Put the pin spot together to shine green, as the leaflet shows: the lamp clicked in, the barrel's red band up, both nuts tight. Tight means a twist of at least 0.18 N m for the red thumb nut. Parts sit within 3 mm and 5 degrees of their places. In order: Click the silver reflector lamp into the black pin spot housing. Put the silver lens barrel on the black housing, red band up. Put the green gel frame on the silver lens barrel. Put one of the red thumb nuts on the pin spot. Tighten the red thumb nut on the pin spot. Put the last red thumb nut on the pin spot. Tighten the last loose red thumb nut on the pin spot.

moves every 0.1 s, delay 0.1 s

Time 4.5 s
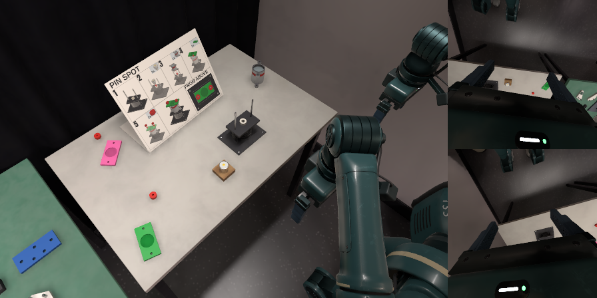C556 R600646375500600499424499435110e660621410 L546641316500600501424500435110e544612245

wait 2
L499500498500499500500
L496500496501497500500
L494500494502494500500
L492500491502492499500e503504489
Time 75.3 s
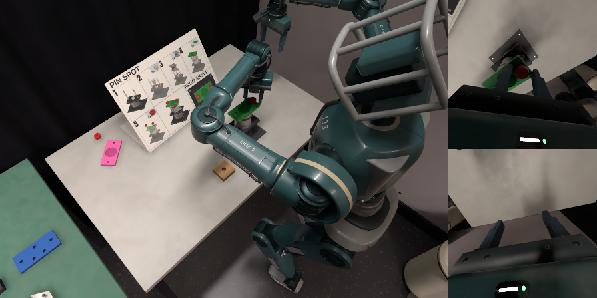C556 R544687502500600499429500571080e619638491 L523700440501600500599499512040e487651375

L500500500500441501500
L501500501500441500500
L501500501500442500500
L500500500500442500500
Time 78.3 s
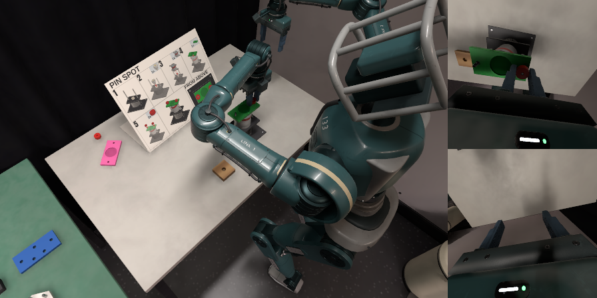C556 R544687502500600499429500571080e619638491 L523700440500600500586500551025e488651375

L500500500499554500500
L500500500499554500500
L500500501500554499500
L500500501500554499500
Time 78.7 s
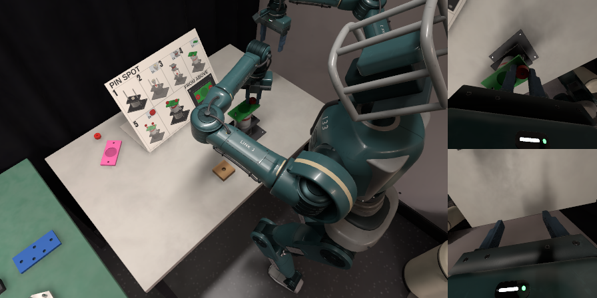C556 R544687502500600499429500571080e619638491 L523700440500600500597500474025e487652375

L500500501500554499500
L500500501500554499500
L500500501499555500500
L500499501499555500500
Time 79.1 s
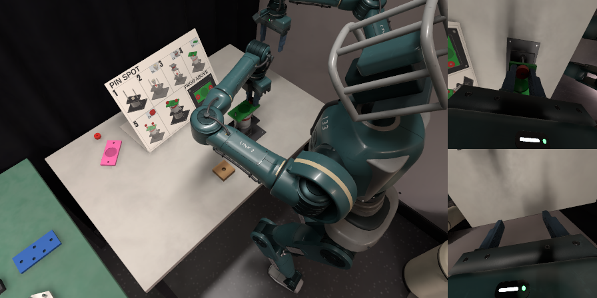C556 R544686502500600499429500571080e619638491 L523700440500600500548500412025e487654375

L501499501500554499500
L501499501500553499500
L501499501500554499500
L501499501499553500500
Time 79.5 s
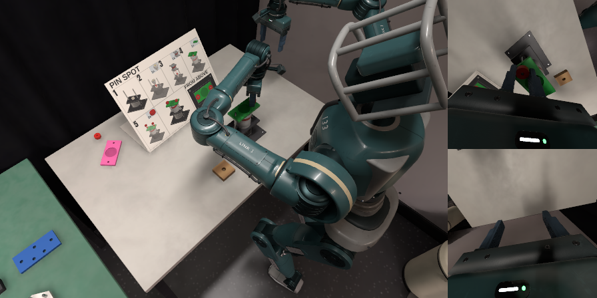C556 R544687502500600499429500571080e619638491 L523700440500600500470500405025e487655375

L501499501500548500500
L501499501500541500500
L500500501500531500500
L500500501500522500500
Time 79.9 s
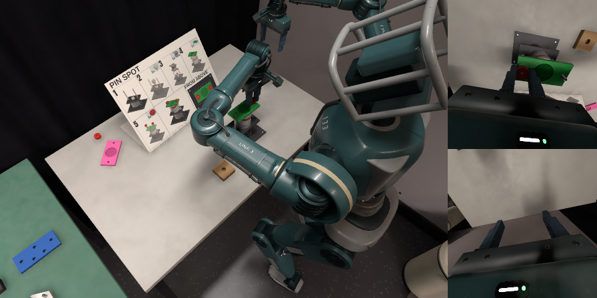C556 R544686502500600499429500571080e619638491 L523700440500600500418500442023e488655376

L500500501500515500500
L500500501500510500500
hold
hold
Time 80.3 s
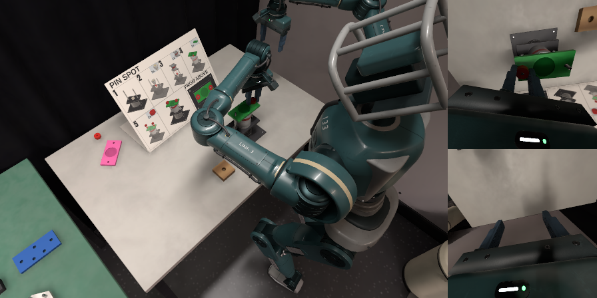C556 R544686502500600499429500571080e619638491 L523700440500600500409500458023e488656376

hold
L501500501500515500500
L501500501500527500500
L501500501500527500500
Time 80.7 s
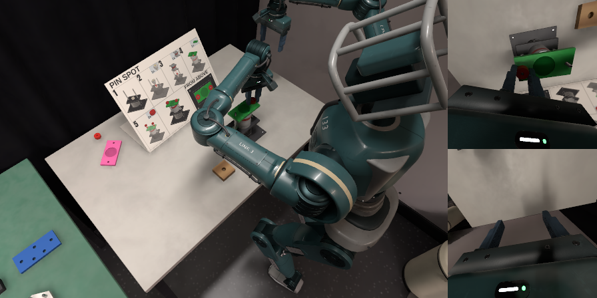C556 R544687502500600499429500571080e619638491 L523700440500600500404500472023e488656376

L501500501500521500500
L501500501500514500500
L501500500500508500500
hold
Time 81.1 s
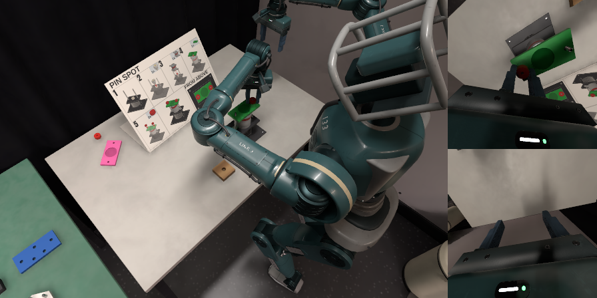C556 R544687502500600499429500571080e619638491 L523700441500600500400500497024e488656376

hold
L501500500500515500500
L501500500500528500500
L501500500500528500500
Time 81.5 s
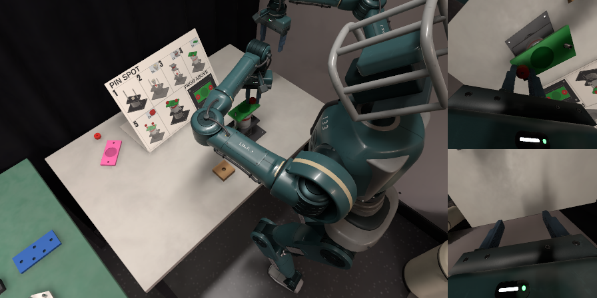C556 R544687502500600499429500571080e619638491 L523700441500600500400500506025e488656376

L501500500500521499500
L500500500500513499500
L500500500500507500500
hold
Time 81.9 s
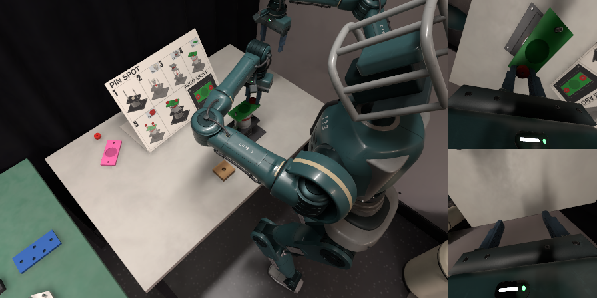C556 R544687502500600499430500571080e619638491 L523700441500600500407500538024e488656376

hold
L500500500500491500516
L500500500500479500500
L500500500500466500500
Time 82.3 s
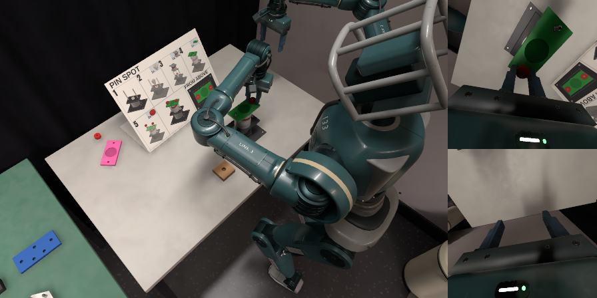C556 R544687502500600499430500571080e619638491 L523700441500600500406500535028e488656376

L499500500500458500500
L499500500500454500500
L499500500500453500500
L499500500500453500500
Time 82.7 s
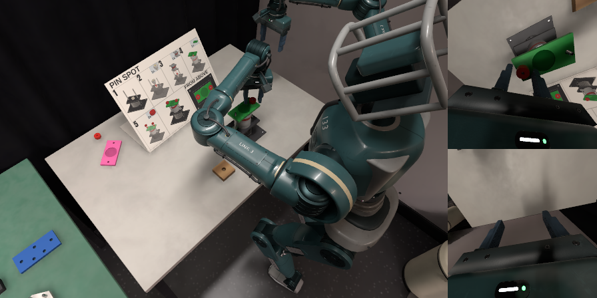C556 R544687502500600499429500571080e619638491 L523700441500600500405500469040e488656376

L499500500500454500500
L500500499500453500500
L500500499500457500500
L500500500500473500500
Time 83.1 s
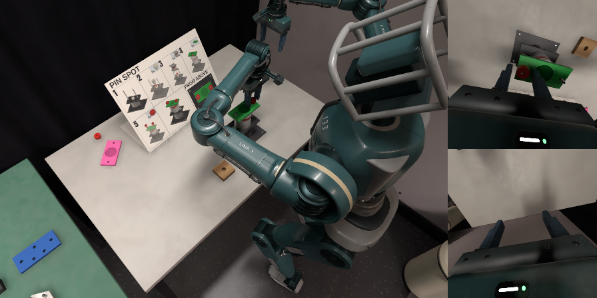C556 R544687502500600499429500571080e619638491 L523700441500600500446500416040e487655375

hold
L501500500500498500500
hold
hold
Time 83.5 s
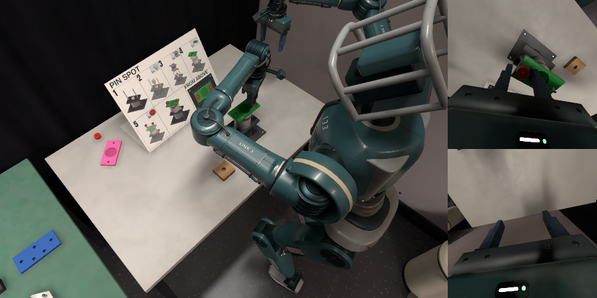C556 R544687502500600499429500571080e619638491 L523700441500600500461500408040e488655375

L500499500500501500460
hold
L500500500
hold
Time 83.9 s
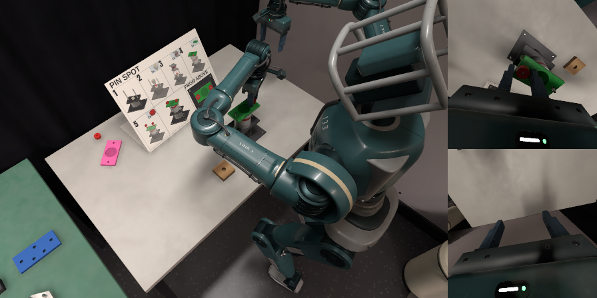C556 R544687502500600499429500571080e619638491 L523700440500600500460500408025e488655375

hold
hold
L500501501500503500500
L500501501500521500500
L500500501500540500500
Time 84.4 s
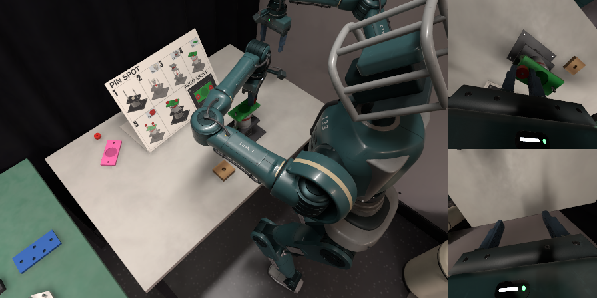C556 R544686502500600499429500571080e619638491 L523700440500600500456500410024e488655375

L500500501500541500500
L501500500500531500500
L501500500500518500500
L500500500500510500500
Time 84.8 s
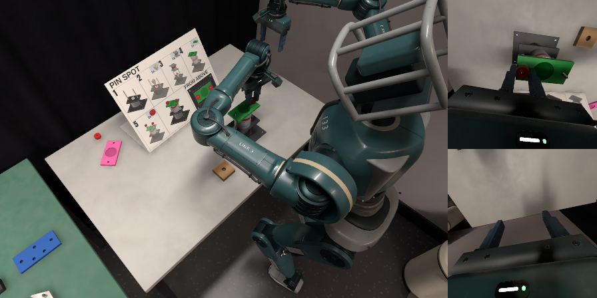C556 R544687502500600499429500571080e619638491 L523700441500600500418500443025e488655376

hold
hold
L500500501500521500500
L501500501500539500500
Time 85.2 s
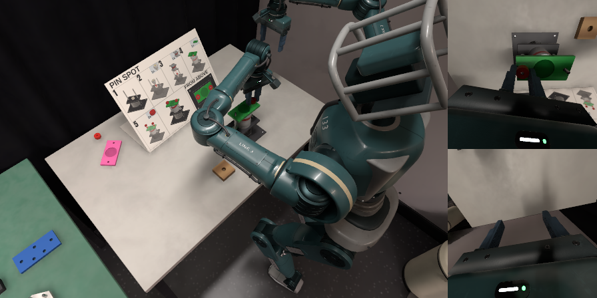C556 R544687502500600499430500571080e619638491 L523700441500600500414500450025e488656376

L501500500500538500500
L501500500500527500500
L500500501500517500500
L500500500500510500500
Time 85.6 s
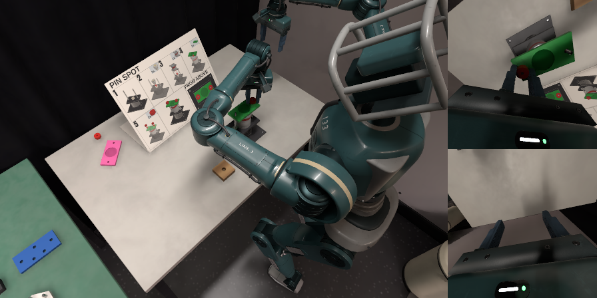C556 R544687502500600499429500571080e619638491 L523700441500600500400500495024e488656376

hold
hold
L500500500500514500500
L501500500500526500500
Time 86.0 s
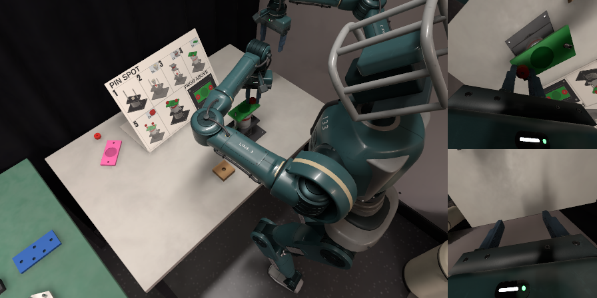C556 R544687502500600499430500571080e619638491 L523700441500600500400500503025e488656376

L501500500500526500500
L500500500500520500500
L500500500500512500500
L500500500500507500500
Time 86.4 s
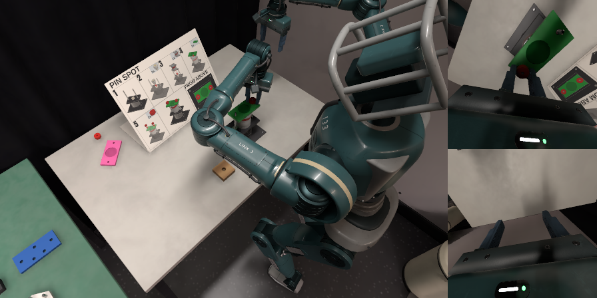C556 R544687502500600499429500571080e619638491 L523700441500600500407500536025e488656376

hold
hold
L500500500500490500516
L500500500500479500500
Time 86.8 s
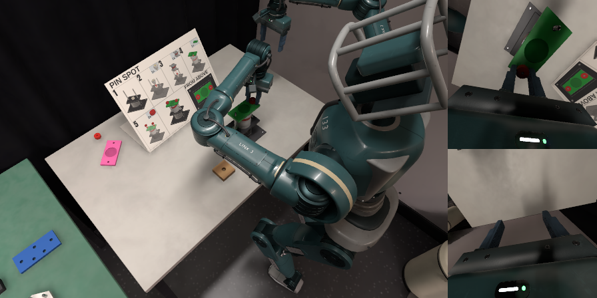C556 R544687502500600499429500571080e619638491 L523700441500600500408500538025e488656376

L500500500500467500500
L499500500500458500500
L499500500500454500500
L499500500500453500500
